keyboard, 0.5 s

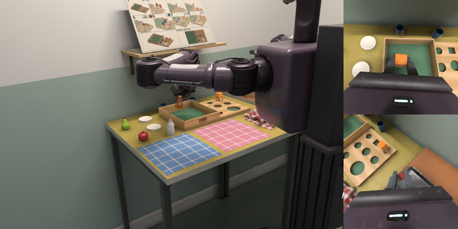R 408 423 1609, -63 76 12, 19 0 98, 19. L 8 430 1347, -28 77 57, 90 0 44, 29. Base. Camera 539, -2 35 94, 100 6 0

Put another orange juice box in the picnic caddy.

R> d1 x9 L> d99 w63 q3 x4
